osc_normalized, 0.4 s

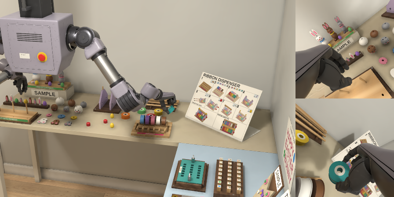R 392 -573 915, 12 -38 -92, 87 -40 28, 31, tips 14 15 124, 23 76 125, 5 44 63, -12 42 56, -28 40 52. L 313 323 975, 0 0 -100, -100 0 0, 20, tips 15 -30 125, 22 -65 126, 5 -64 125, -11 -40 67, -27 -37 59. Base. Camera -1583 -865 1849, 90 19 -40, 21 -98 0

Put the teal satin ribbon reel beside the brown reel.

[-0.296, 0.064, 0.040, -0.409, 0.074, 0.135, 0.68, 0.000, 0.000, 0.000, 0.000, 0.000, 0.000, 0.000, 0.000, 0.000, 0.000, 0.000, 0.000, 0.000, 0.000, 0.000, 0.000, 0.000, 0.000, 0.000, 0.000, 0.000, 0.58, 0.000, 0.000, 0.000, 0.000, 0.000, 0.000, 0.000, 0.000, 0.000, 0.000, 0.000, 0.000, 0.000, 0.000, 0.000, 0.000, 0.000, 0.000]
